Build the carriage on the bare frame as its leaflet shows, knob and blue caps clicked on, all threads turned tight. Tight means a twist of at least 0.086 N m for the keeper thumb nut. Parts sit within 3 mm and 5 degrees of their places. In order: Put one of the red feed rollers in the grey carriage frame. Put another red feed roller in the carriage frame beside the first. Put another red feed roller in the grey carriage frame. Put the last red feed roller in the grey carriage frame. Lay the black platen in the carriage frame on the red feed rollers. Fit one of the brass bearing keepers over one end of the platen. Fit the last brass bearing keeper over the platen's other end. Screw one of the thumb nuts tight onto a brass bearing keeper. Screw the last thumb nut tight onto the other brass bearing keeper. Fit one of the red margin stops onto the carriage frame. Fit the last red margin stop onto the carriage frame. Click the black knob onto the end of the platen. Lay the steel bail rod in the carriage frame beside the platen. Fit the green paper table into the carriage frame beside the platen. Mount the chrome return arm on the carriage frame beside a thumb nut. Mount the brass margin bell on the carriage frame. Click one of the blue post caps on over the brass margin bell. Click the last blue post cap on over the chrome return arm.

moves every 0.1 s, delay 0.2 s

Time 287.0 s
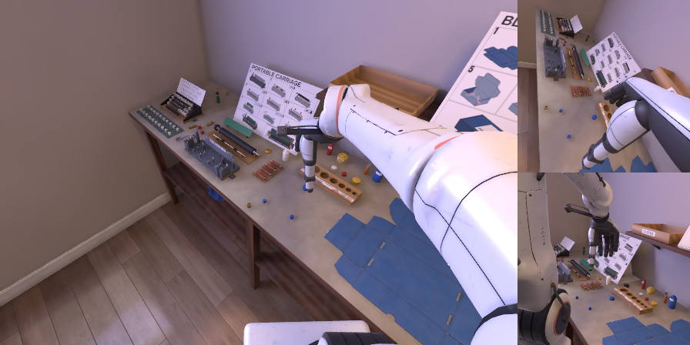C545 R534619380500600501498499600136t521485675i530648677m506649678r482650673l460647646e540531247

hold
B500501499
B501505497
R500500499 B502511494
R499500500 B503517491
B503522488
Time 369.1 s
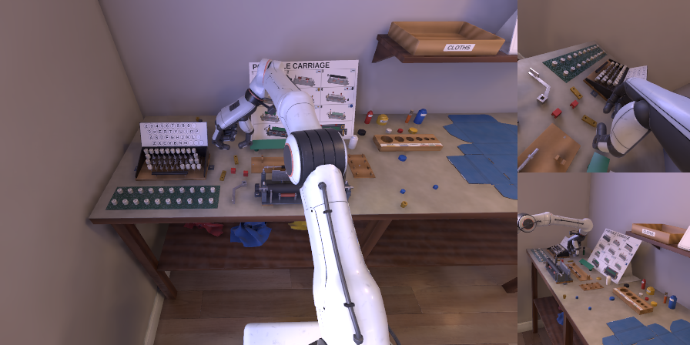C545 R478644427500600501401501484014t525542655i525592657m509562606r486557594l470556584e528574336

hold
R501498499
hold
hold
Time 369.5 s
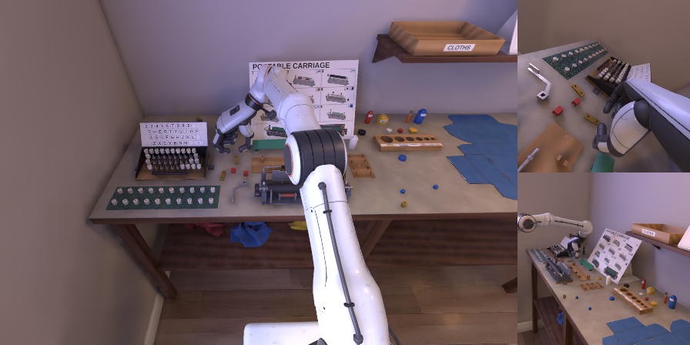C545 R478647427500600501401500484014t525542655i525592657m509562606r486557594l470556584e527575336

hold
R501498499
hold
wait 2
R501510498
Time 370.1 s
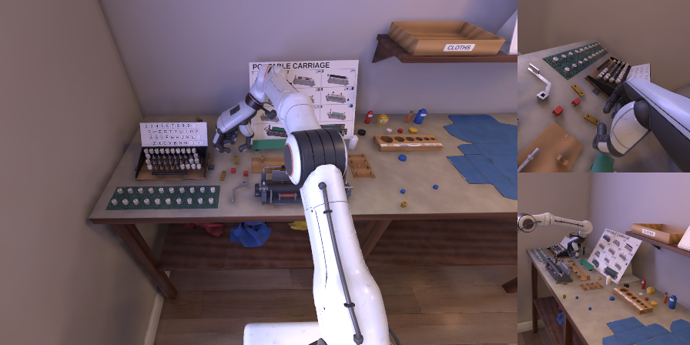C545 R478647428500600501401500484014t525542655i525592657m509562606r486557594l470556584e528574336

R501520498500499501500
R501520498
R501512499
hold
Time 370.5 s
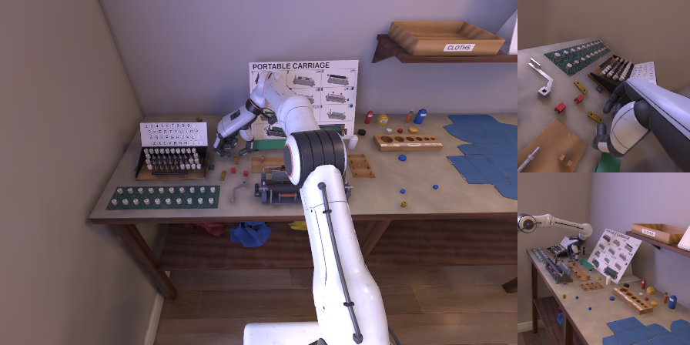C545 R478653427500600501401500483014t525542655i525592657m509562606r486557594l470556584e528575336

R501501499
Ri499500500
Rt500500499
Rt500502500i500498501
Rt500504500i500496501
Rt500504500
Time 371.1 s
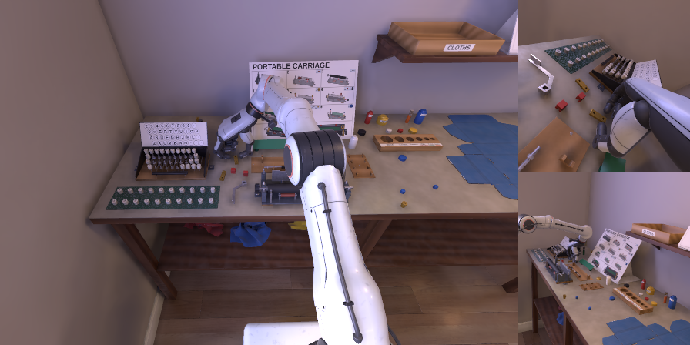C545 R478655427499600501401499483013t525542655i525591656m509562606r486557594l470556584e528576337

Rt500504500i501495500
Ri501495500
Rt500502500
Rt500503500i500496501
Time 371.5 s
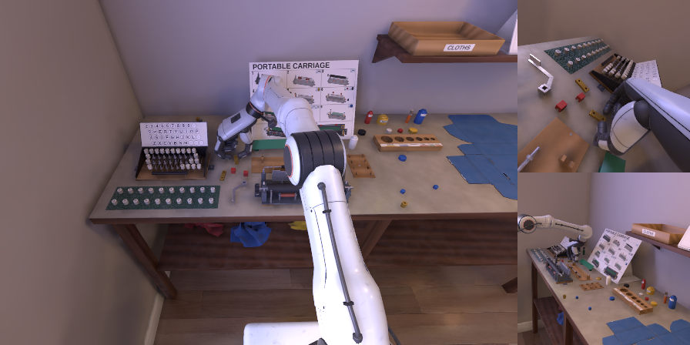C545 R478655427499600501401499483006t525547655i525586656m509562606r486557594l470556584e528576337

Rt500503500i500496501
Rt500504500i500496501
Rt500499499i499500500
Rt500504498i500496498m500500498r500500498l500500499
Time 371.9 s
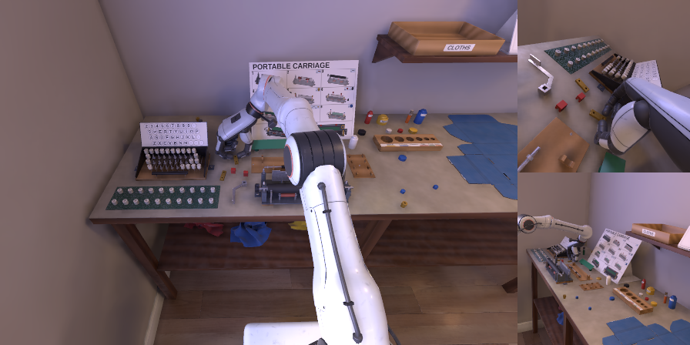C545 R478655427499600501401499483001t525549655i526582657m509562606r486557594l470556584e528576337

Rt501509495i502492495m500499495r500500496l501500496
Rt501512494i502489494r500500496l501501496
Ri502490495m500500495r500500496l501501496
Rt501512495i502489495m500500495r500500496l501501496
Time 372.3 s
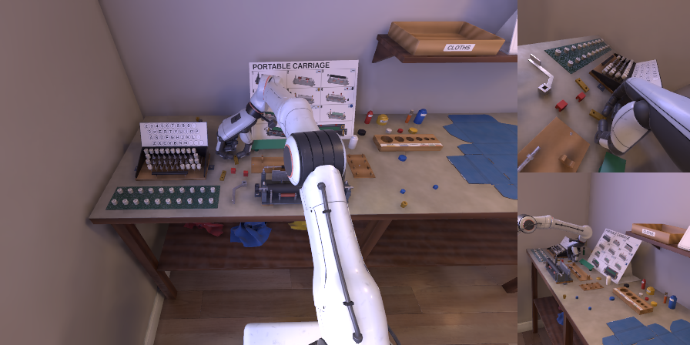C545 R478655427499600501401500483000t525551654i526581655m509561602r486557591l470556582e528576337

Rr500500496
Rm500500496r500501496l500501497
R501499499m500500496r499501496l500501497
R501497499
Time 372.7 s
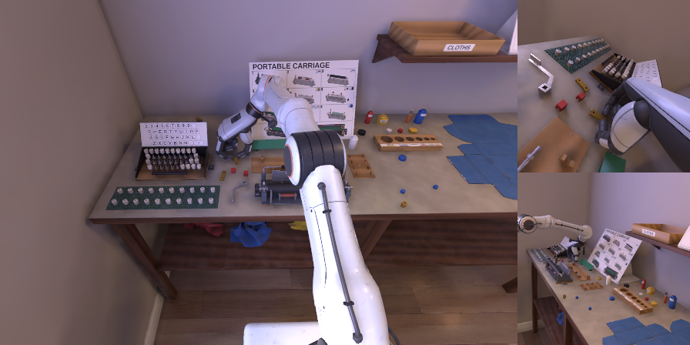C545 R478655427499600501401500483000t525551654i526581656m509561596r486557585l470557577e528576337

R501492499m500501496r499501496l500501497
R501477499
R501461499
R504453497m500502498r500502499l500501499
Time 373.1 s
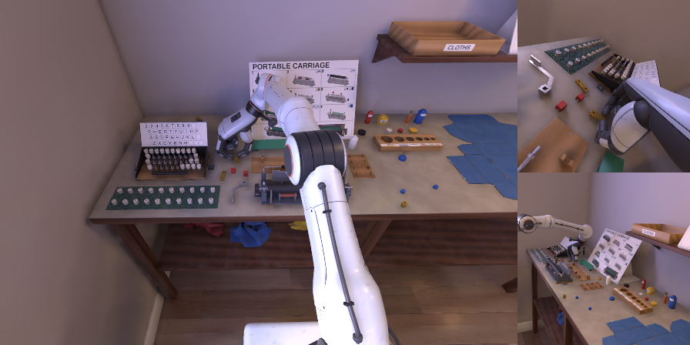C545 R478651427500600501401500483000t524551654i526581656m509562591r486559581l469559573e528575336

R510457494
R524467488500502499500
R537481481499503500500
R546491476499503500500
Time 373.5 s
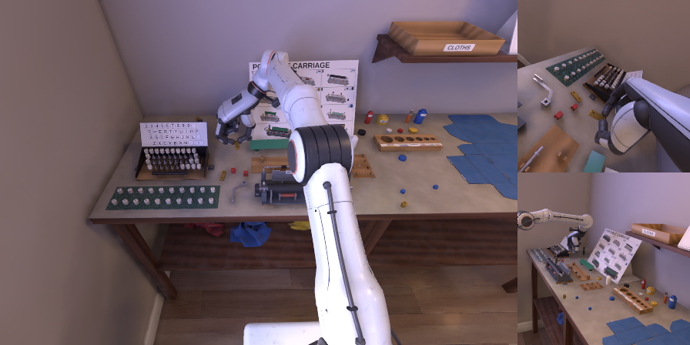C545 R482634426500600502401500483000t524551654i526581656m509564589r486560580l469560572e529571334

R549497475499502500500
R549499475499502500500
R549500476499503500500
R548500475498503499500
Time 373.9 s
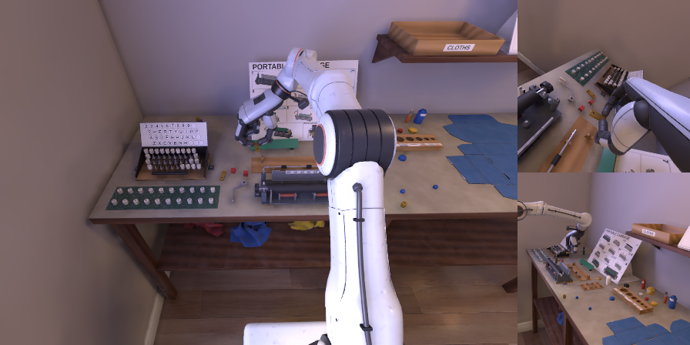C545 R501631416499600502401500488000t524551654i526581656m509564589r486560580l469560572e537556323

R548500475498503499500
R549500475498503499500
R549500476
R548500476498502499500
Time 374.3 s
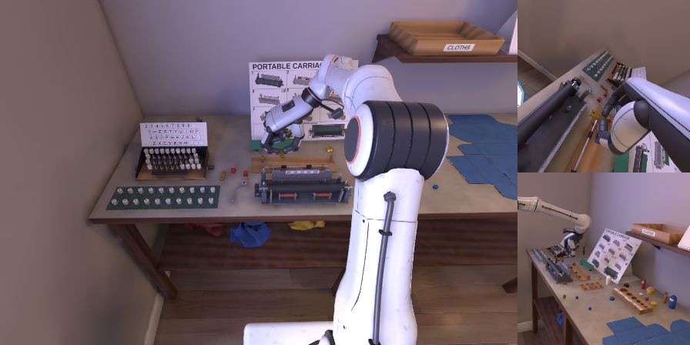C545 R522632406499600501400499493000t524551654i526581656m509564589r486560580l469560572e544548313

R548500476499503499500
R548500475499503500500
R548500475498503500500
R548500476498503499500
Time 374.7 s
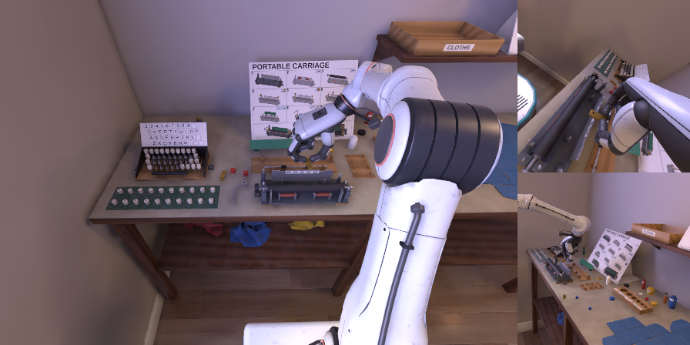C545 R543632396499600501400499497000t524551654i526581656m509564589r486560580l469560572e551543306

R547501476498502499500
R541506479499502499500
R532511484499502499500
R518509491
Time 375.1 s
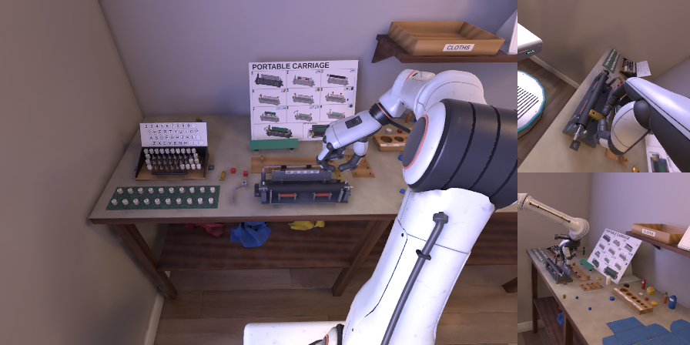C545 R565633385499600500400499501000t524551654i526581656m509564589r486560580l469560572e558541299

R506504497
R500500499
hold
hold
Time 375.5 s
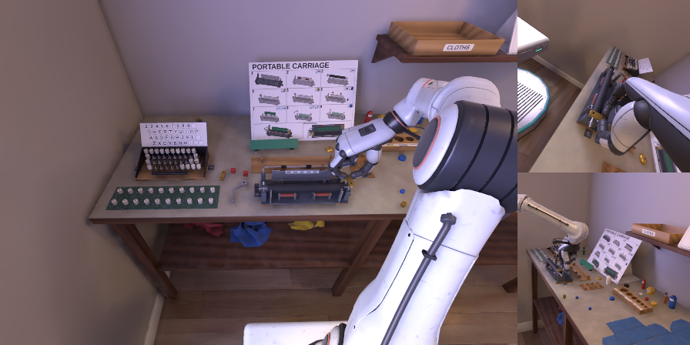C545 R570635383500600500400500502000t524551654i526581656m509564589r486560580l469560572e559541299

Rt503511495r500501499
hold
hold
hold
